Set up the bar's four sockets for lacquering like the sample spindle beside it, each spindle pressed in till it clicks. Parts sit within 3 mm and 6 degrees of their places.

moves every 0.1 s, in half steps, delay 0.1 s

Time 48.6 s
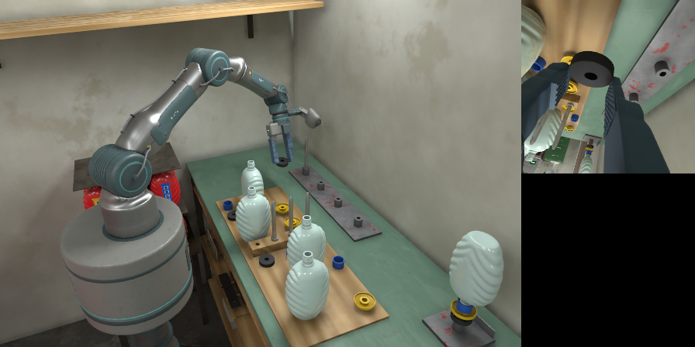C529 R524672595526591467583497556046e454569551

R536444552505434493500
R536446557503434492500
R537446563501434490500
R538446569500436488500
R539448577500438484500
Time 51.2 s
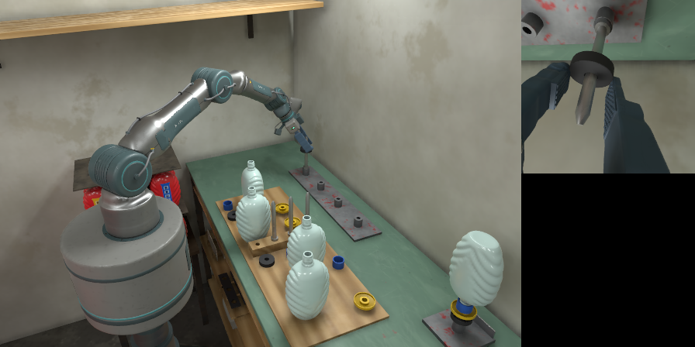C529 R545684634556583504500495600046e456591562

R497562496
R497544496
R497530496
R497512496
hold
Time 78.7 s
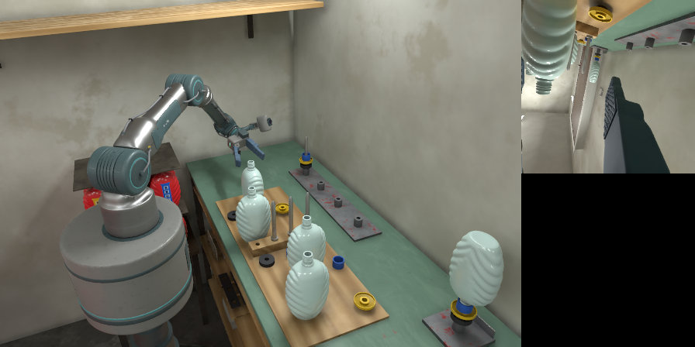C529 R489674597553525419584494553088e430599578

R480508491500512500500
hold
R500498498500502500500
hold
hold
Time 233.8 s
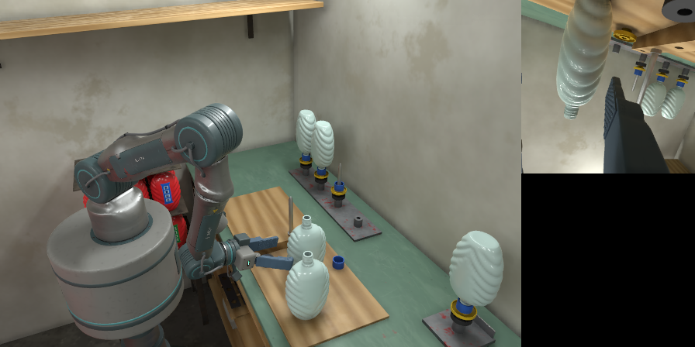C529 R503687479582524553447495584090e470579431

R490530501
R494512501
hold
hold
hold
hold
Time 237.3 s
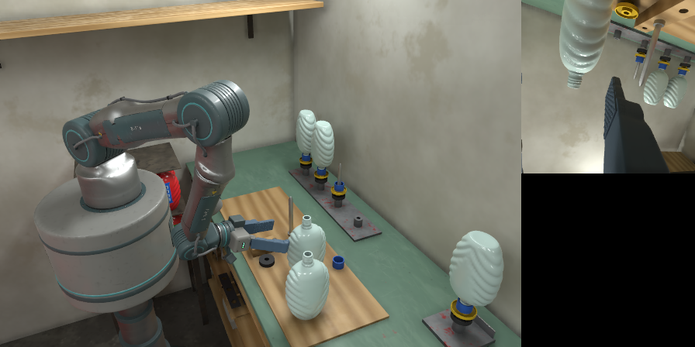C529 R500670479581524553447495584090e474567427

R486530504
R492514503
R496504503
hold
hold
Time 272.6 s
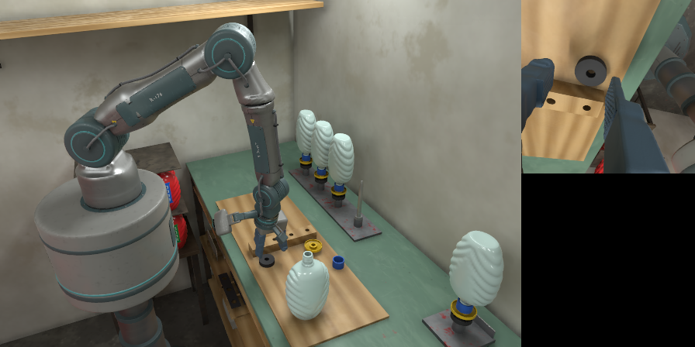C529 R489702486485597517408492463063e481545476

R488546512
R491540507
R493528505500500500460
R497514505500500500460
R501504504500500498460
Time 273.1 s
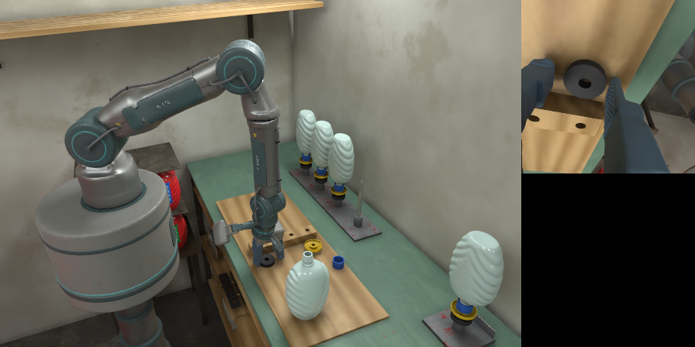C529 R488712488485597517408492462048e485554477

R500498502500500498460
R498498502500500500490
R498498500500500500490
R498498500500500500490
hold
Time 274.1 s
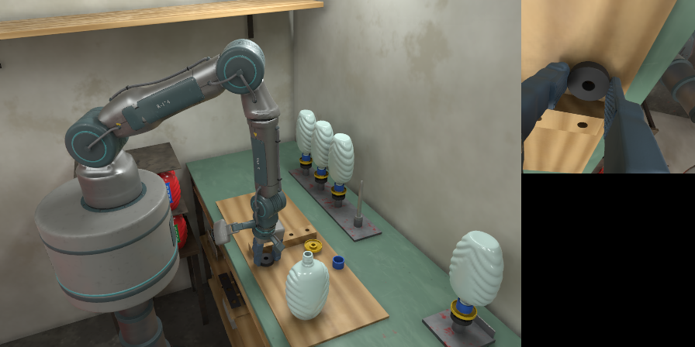C529 R489706488485597517408492463047e483550478

R516424516502504498500
R534416529504508497500
R550414541506510497500
R560420550506510499500
R564424552506512499500
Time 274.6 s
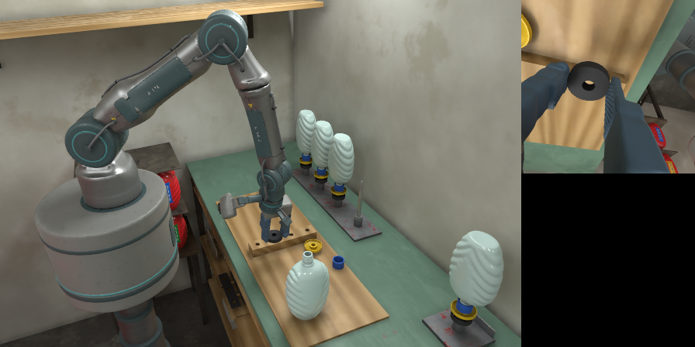C529 R499688496488597520405495469047e474534482

R568428555506514499500
R568430555508514501500
R571432557506514501500
R573436556505516503500
R575438558503518504500
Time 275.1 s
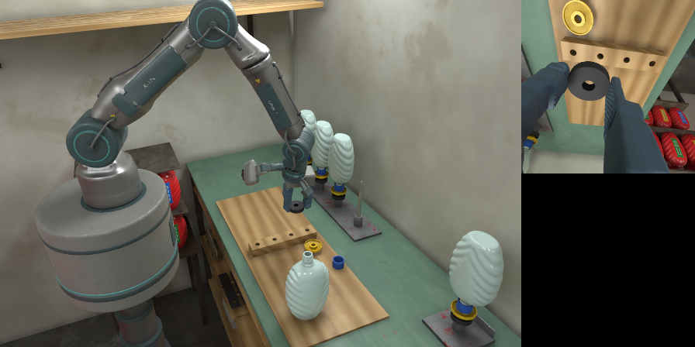C529 R520669511489596525402494483047e470529488

R577442556503518504500
R580446553501516504500
R584452551499518504500
R590458550496518503500
R592464550496518501500
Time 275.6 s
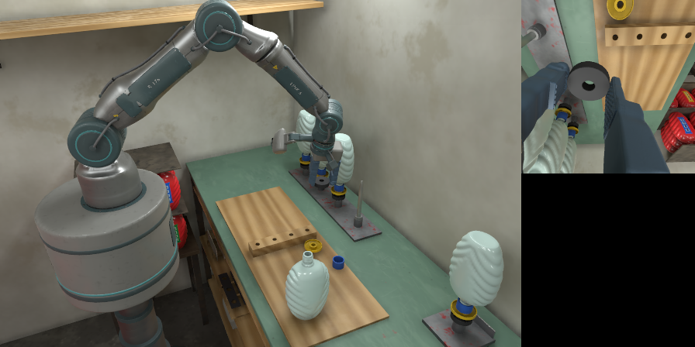C529 R542656524490596525401489499047e473534494

R596474547496518499500
R597484545495516497500
R593496543497514496500
R585506541497512494500
R563512531
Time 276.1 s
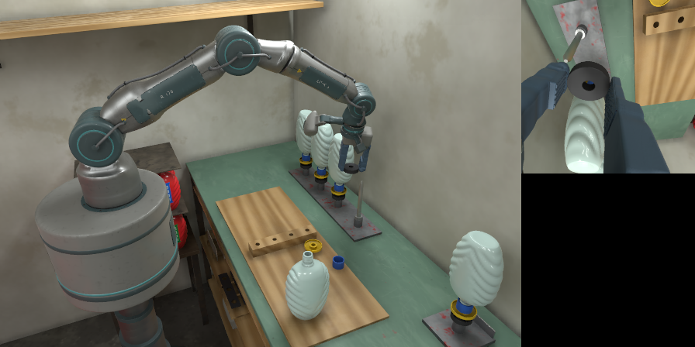C529 R564655534493597522401490512047e483553500

R537512521
R515508508502502498500
hold
R498496500
hold
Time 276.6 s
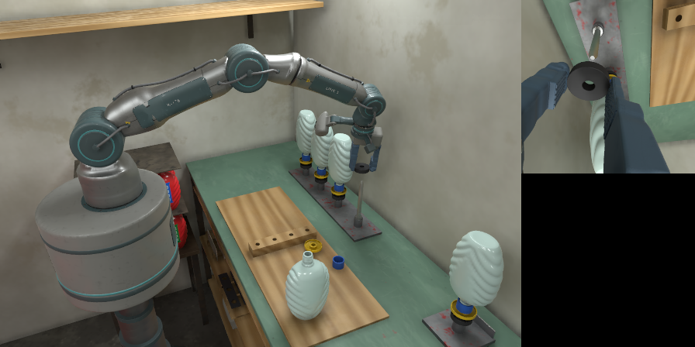C529 R570657536495597522401492514047e485560502

R498500498
R498512488
R499524480498500500500
R497536482
R497542490
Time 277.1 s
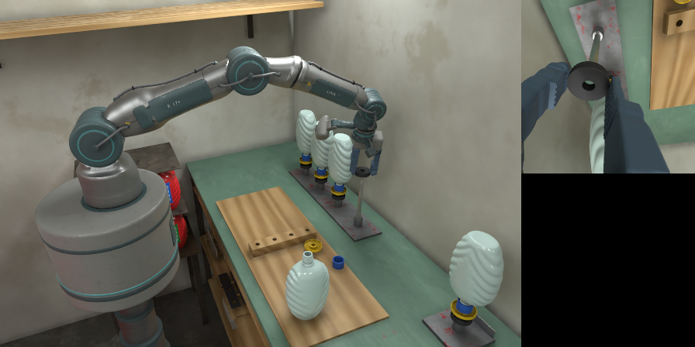C529 R570662534495597522401491514047e486563501

R497544496
R496542499
R498542500508500497500
R498542500516500496500
R498544500524500497500
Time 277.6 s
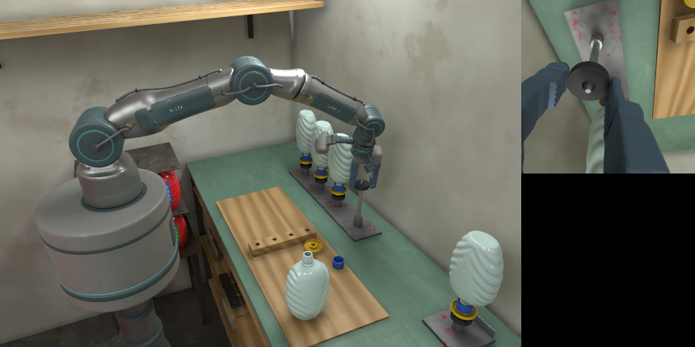C529 R570674533496596527401492513047e488568499

R500546502528500496500
R500550502532502495500
R500554500530502496500
R500558500524500497500
R502566500514502498500
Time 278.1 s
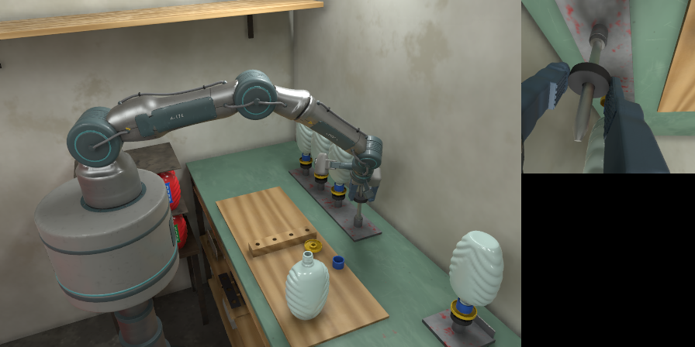C529 R570686534499587549401492510047e491578492

R502564500506502499500
R500554500
R500544498
R500532498
R502516498
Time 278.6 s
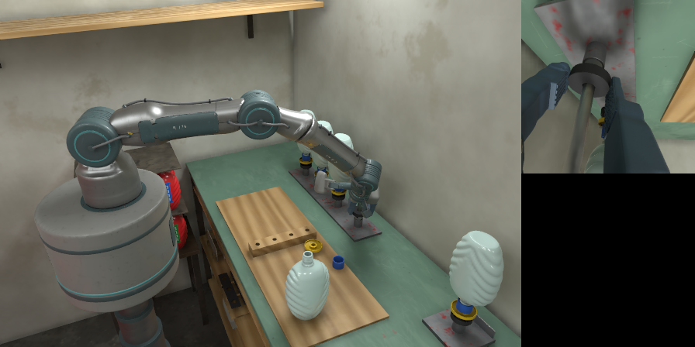C529 R570699534499586552401493511047e492589491

hold
hold
R498498500500500500500
hold
hold
hold
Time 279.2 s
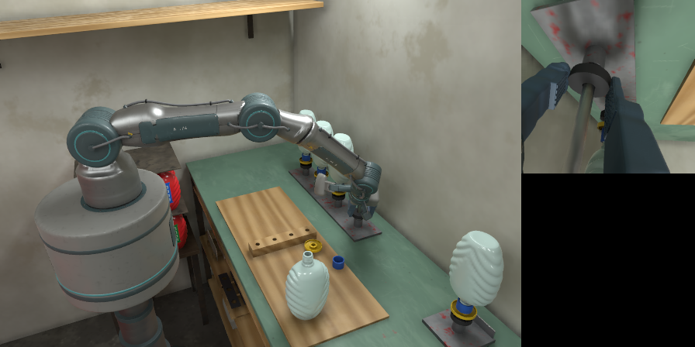C529 R570700534499585552401493510047e493589491

R496496501
hold
hold
hold
R498496500500500500515
hold
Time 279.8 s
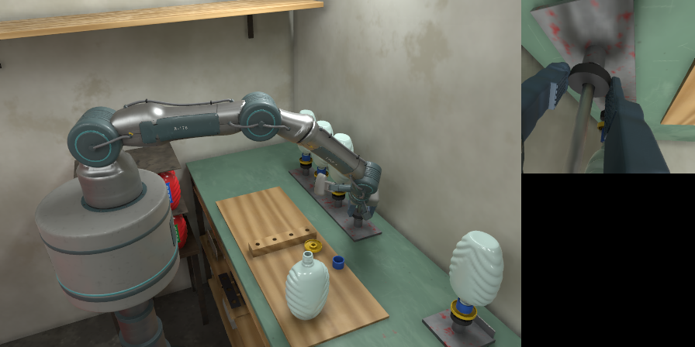C529 R570700534499585552401493510047e492589491

hold
hold
hold
R498496498
R497496496
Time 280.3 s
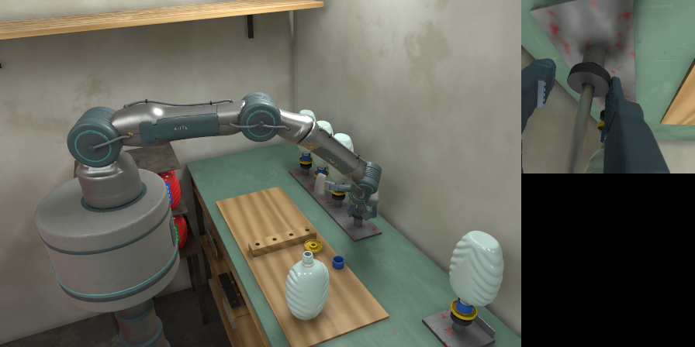C529 R570700534499585552401492510062e492589491

R497492494500502500500
R497486492
R497472482
R498456472
R496438458
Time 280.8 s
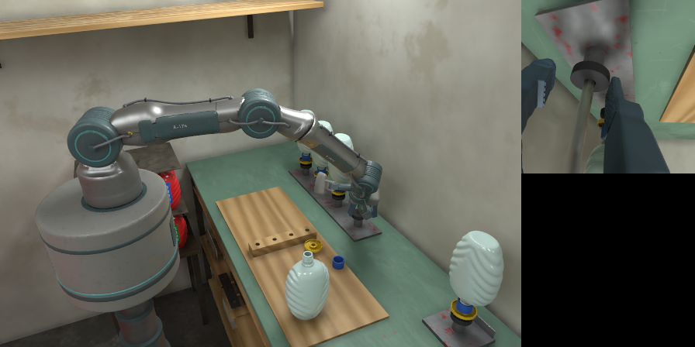C529 R570696530499585552401492511062e492584489

R490428447500500500503
R481432438498496500500
R470446434495492497507
R458466435493482493500
R444486435491470491500
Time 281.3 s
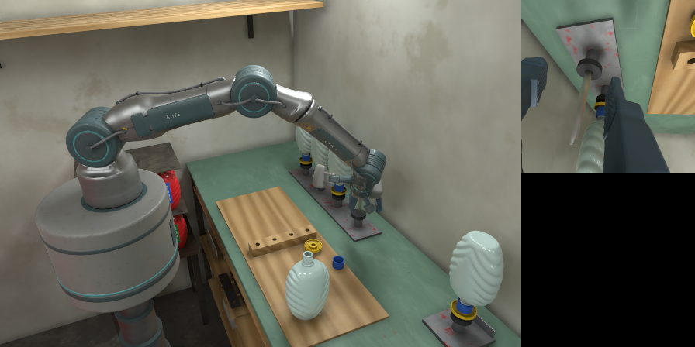C529 R564681514499587550400496506070e489566481

R429508439489458492500
R415526443489450492500
R406536453489448493500
R403544457492450497500
R406548465496456501500
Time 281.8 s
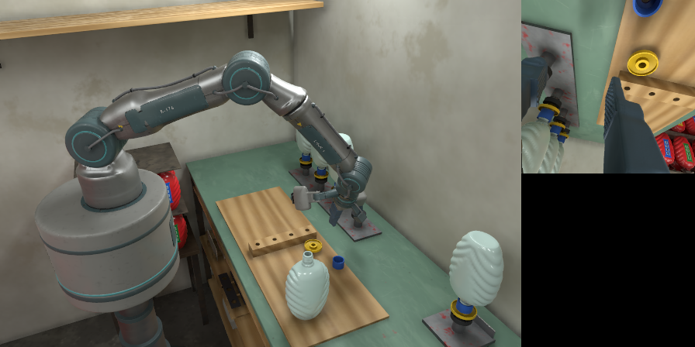C529 R544688501486591540406501465070e487559477

R413552474498466502500
R429546484498476502500
R451536493498488500500
R471522498
R488508500498498500500
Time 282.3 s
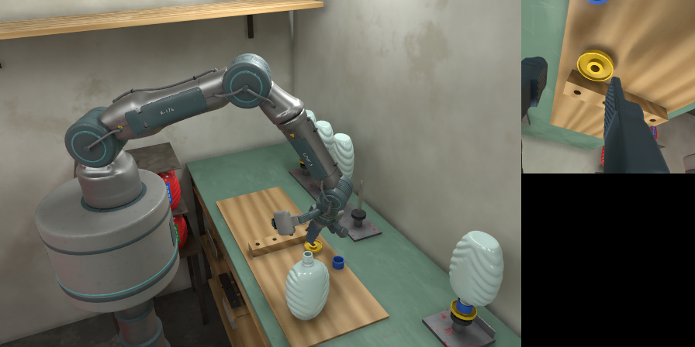C529 R528699497479591536414500448070e488561475

R496500501
hold
hold
R493506505
R486522512502502500500
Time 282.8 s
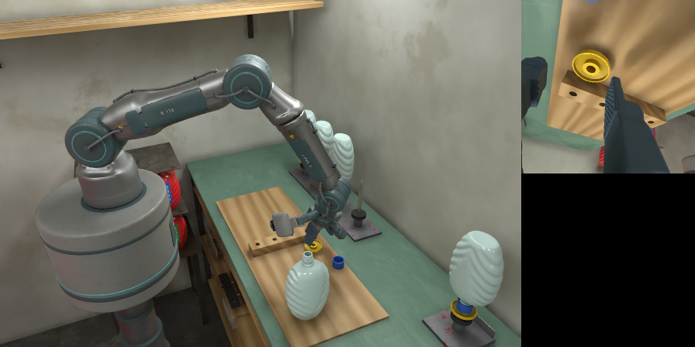C529 R528700497478591536415500448070e488562476

R480536517
R482542519
R484540518
R490530514500500500460
R495518509500500500460
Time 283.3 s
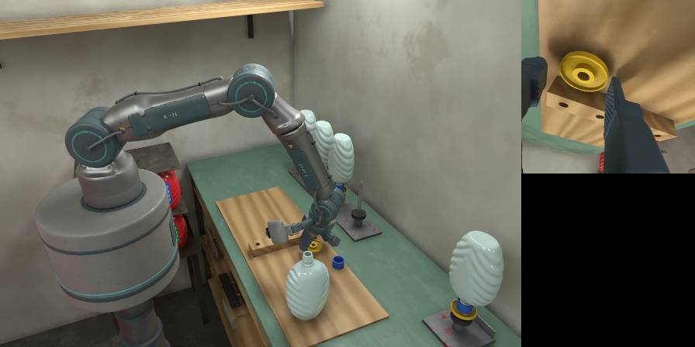C529 R524710501478590537414500448069e490568478

R499506506500500500460
R501500504500500500460
R498500502500500500490
R498500502498500500490
R496500501498500500490
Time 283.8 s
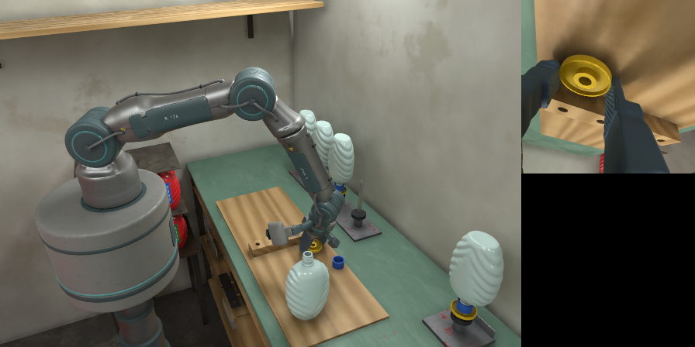C529 R525711502478590537414500448057e490569478

hold
hold
R496480501
R498458502
R507428505499500496500
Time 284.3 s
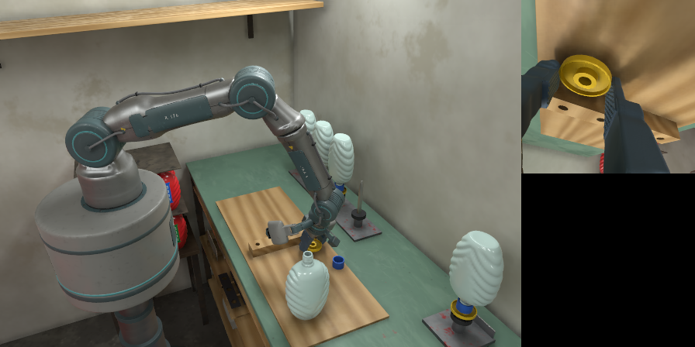C529 R525707502478591536414500449057e489566479

R513412508501500494500
R528400514501504492500
R540400523501506494500
R549400529499510494500
R551404533499514494500
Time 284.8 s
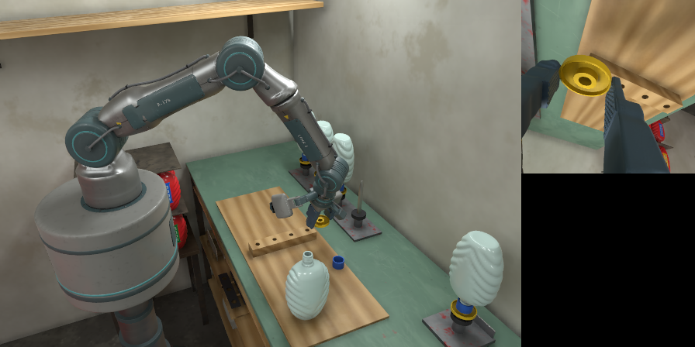C529 R533683506485592537412505452057e483549481

R552406539501518494500
R553408545502522498500
R557412548502526502500
R560420554503528504500
R565432561505530505500
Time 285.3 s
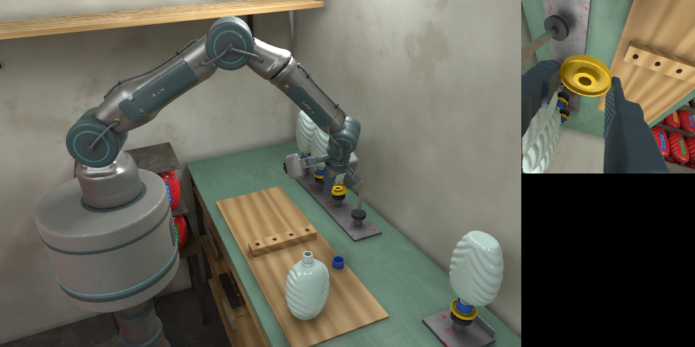C529 R549661517494592539404505472057e478541486

R568444567505532507500
R570466567505528507500
R567486561503522506500
R551506547503514504500
R535512533502508502500
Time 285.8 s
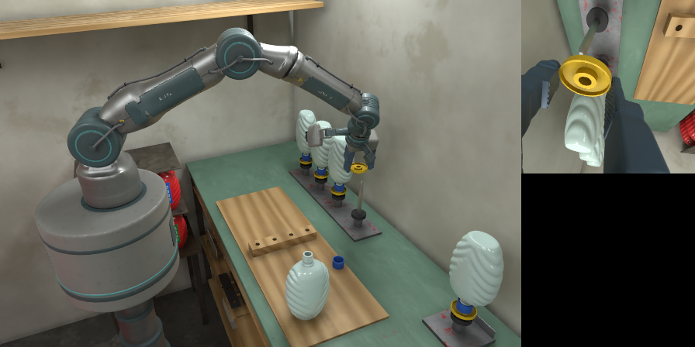C529 R566654532497591542400499493057e483552493

R514508516
hold
R496498501
hold
hold
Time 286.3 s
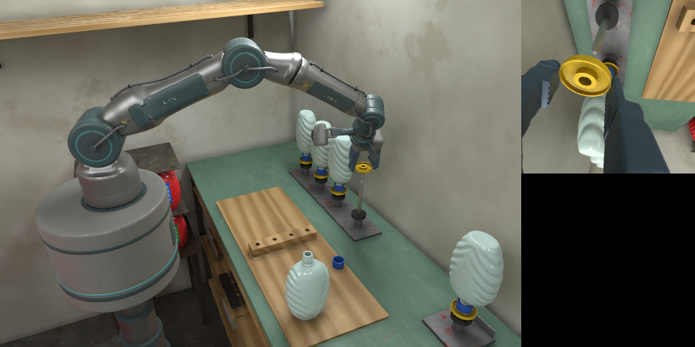C529 R569655534497590542400499495057e485555494

hold
R498516500502500498500
R498534498
R498546498
R498544500
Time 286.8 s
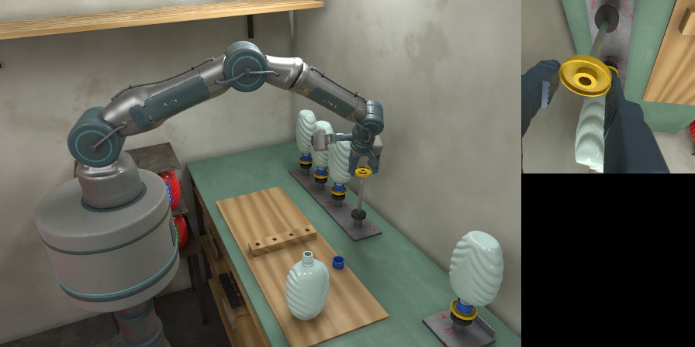C529 R569662534498590543400500495057e486558494

R496546501
R496546501
R498558500
R500572500
R500586500
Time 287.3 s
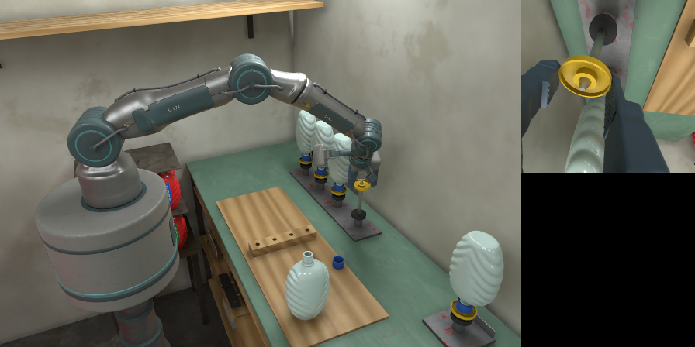C529 R569677534497590543400500494056e489568494

R500584500
R500572500
R500556500
R500540500
R500528500
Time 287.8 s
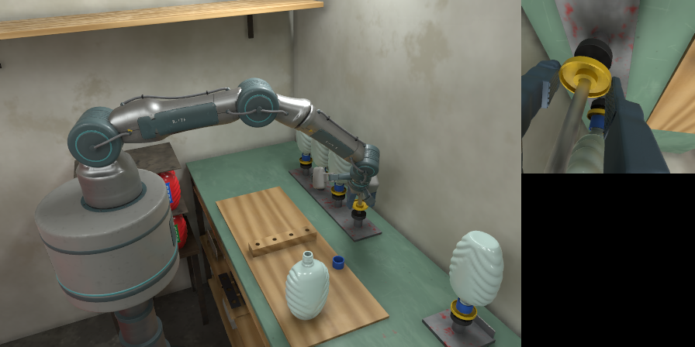C529 R569694534497590543400500494056e492582495

R500514500
hold
hold
R498498500
hold
hold
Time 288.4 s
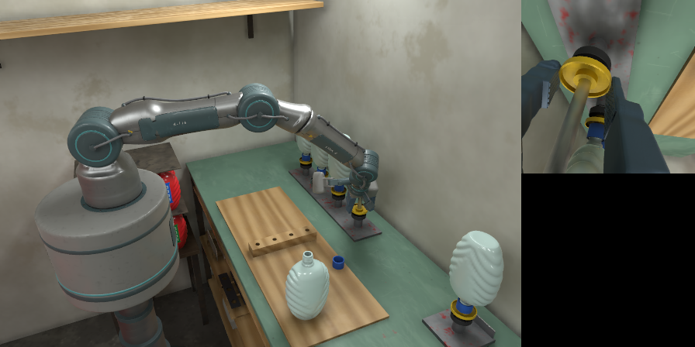C529 R568697534498590543400500494056e492584495

hold
R498496500500500500514
hold
hold
R498496500
hold
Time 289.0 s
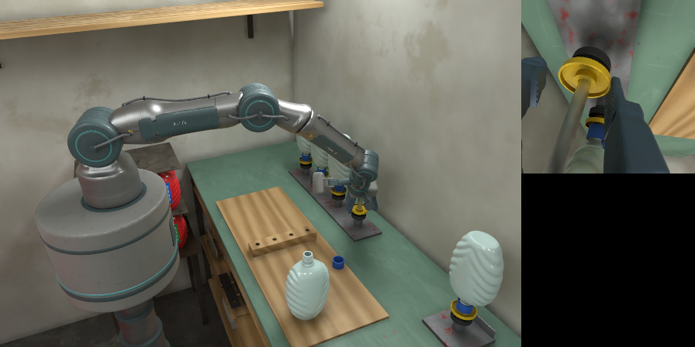C529 R568697534498590543400500494070e492584495

R496494501
R496490499
R495482493
R496474484
R496458472
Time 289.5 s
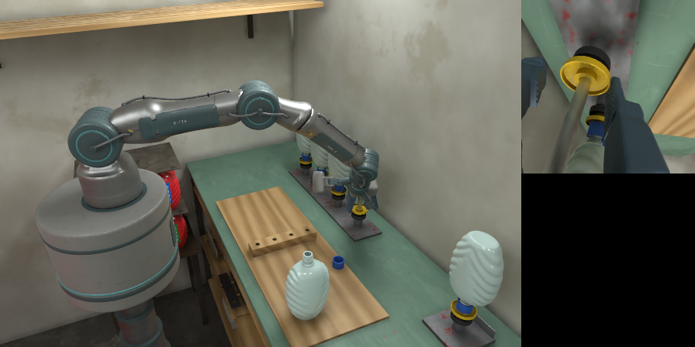C529 R568694533498590543400500495070e491581494

R497440462500502500500
R490430445500504502500
R480428430498508502487
R466442416497516505500
R455460413492520503478
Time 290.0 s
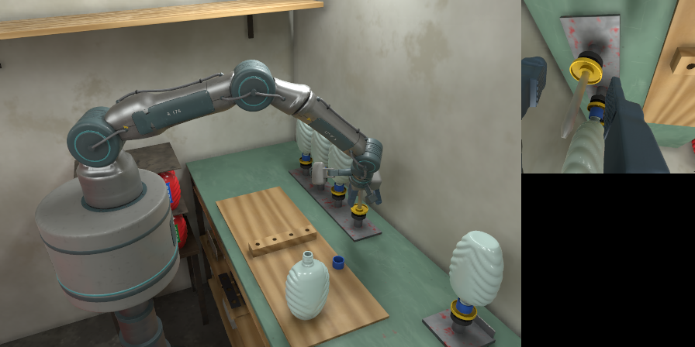C529 R565679517500590543400499501061e488562485

R447492409488524504500
R442516407486528502500
R441540409486528502500
R445554413486526502500
R453568424486520502500
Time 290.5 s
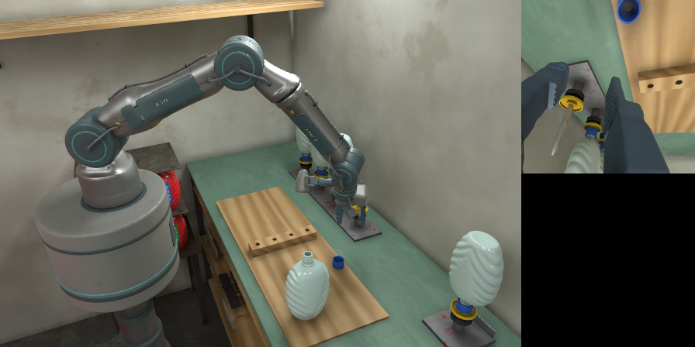C529 R551684494507594533403499525048e484551476

R462574435488516502500
R473566453492510501500
R482550470494504501500
R490528487
R493508497
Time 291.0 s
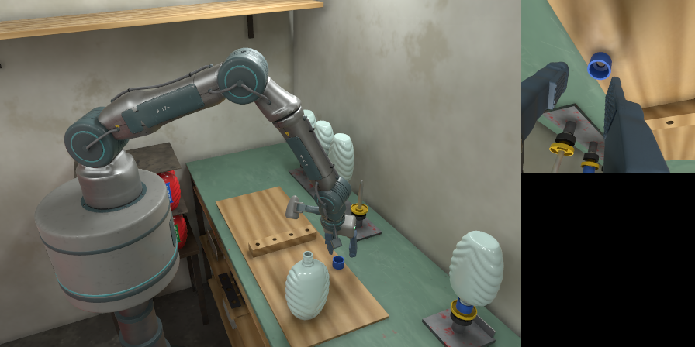C529 R545700483509596526405500532048e486557471

R496498501
hold
hold
R497510507500502500500
R496526513
R496540517
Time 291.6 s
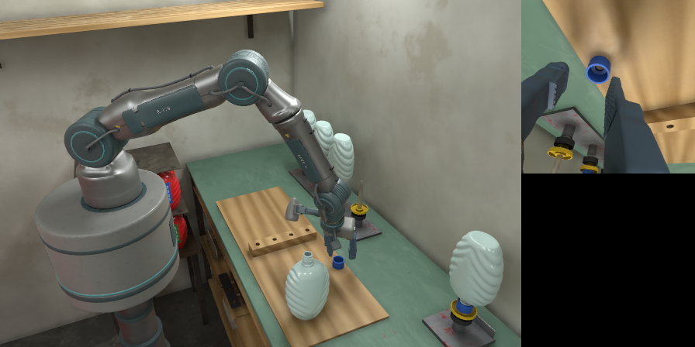C529 R545701483509596526406500533048e487560472

R500544516
R502538512
R501528510500500498460
R501512506500500498460
R500502502500500500460
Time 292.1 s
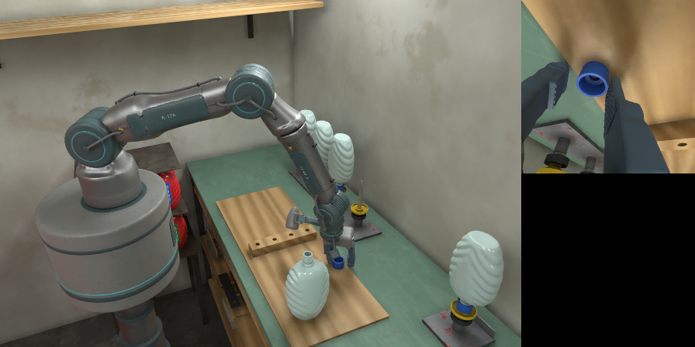C529 R546711487509596526406500533048e489567473

R500498500500500500460
R498498500500500500490
R498498500500500500490
R498498500500500500490
hold
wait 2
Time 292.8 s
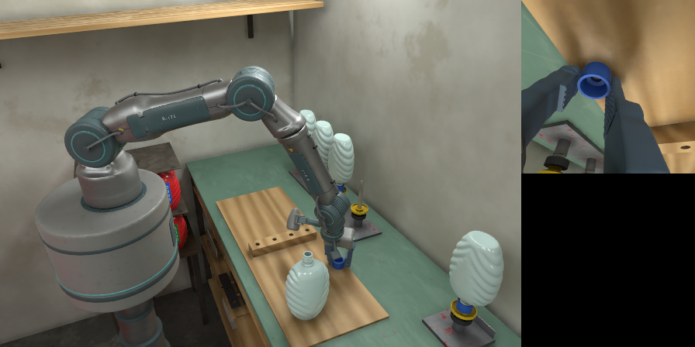C529 R546711487509596526406500533034e489568473

R496478501
R498456502
R505426507499498496500
R514410516499496494500
R526400529501494492500
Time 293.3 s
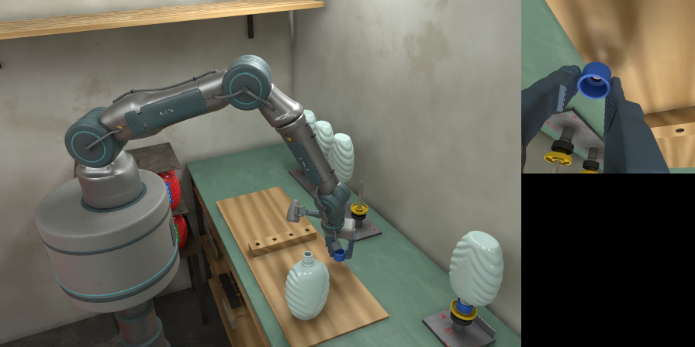C529 R549696488512596526405503531034e486557474

R536400537503492492500
R539400547503490492500
R538402555503488492500
R535406564503484493500
R534410570505482495500
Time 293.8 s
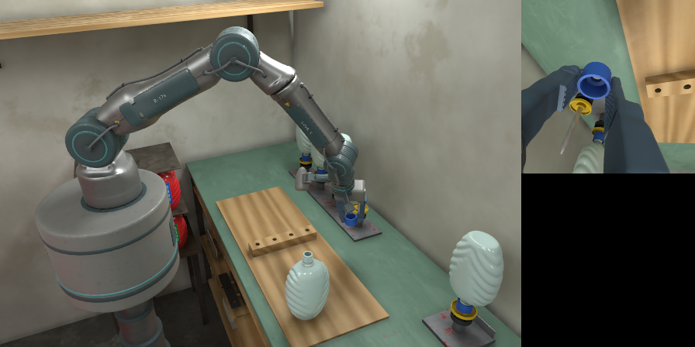C529 R558674500515595529403508522034e480544481

R531414574504480499500
R525420579503480504500
R524430585499478506500
R523442590497476507500
R525466587495478509500
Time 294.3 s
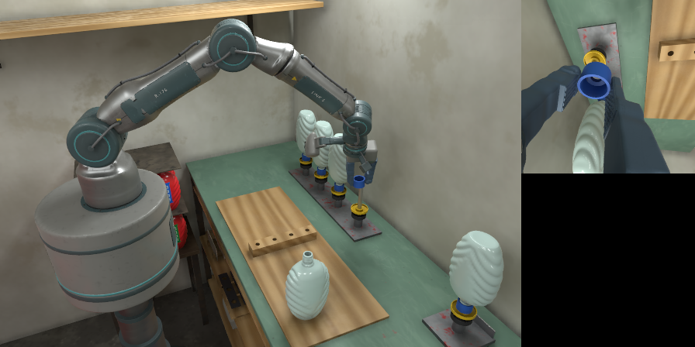C529 R567654523504595530400504502034e480545491

R523490579495484509500
R521510562495490505500
R514514544
R505508523
R499502506502500500500
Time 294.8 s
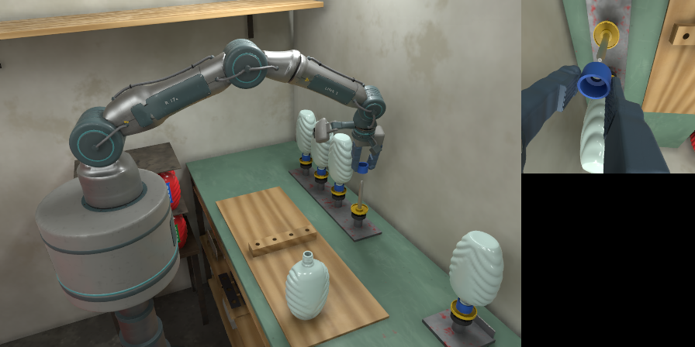C529 R571656535499596527400500496034e484557499

R498498498
hold
R498500500
R498514498
R499528494500500502500
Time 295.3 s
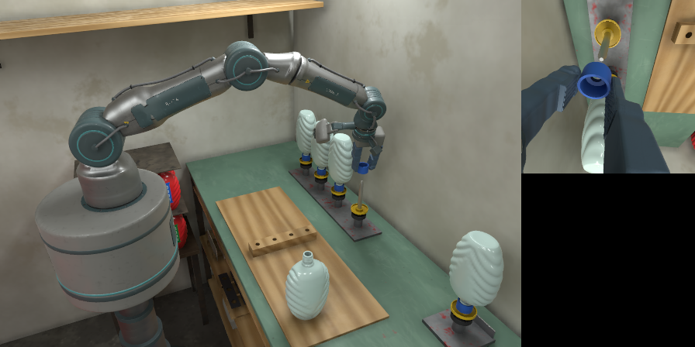C529 R571658534498596528400500495034e485558499

R499540494
R497542496
R496542501
R496540501
R496550501
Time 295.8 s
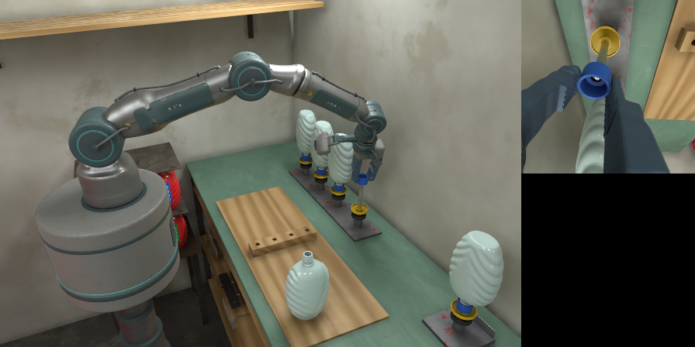C529 R572670534498596528400499495034e488566499

R498560498
R500570498
R498570498
R498564498
R500550498
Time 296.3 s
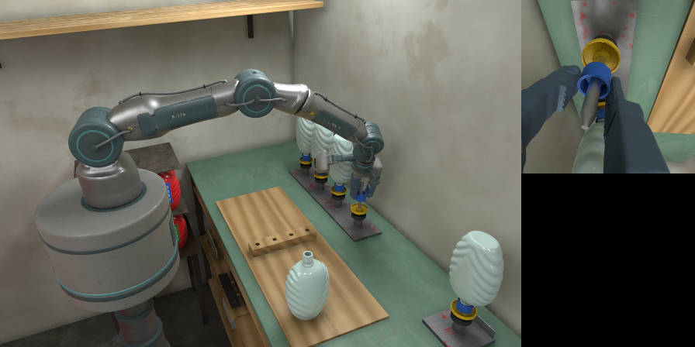C529 R571686534497596529400498495034e490578499

R500534498
R500524498
R498512498
hold
hold
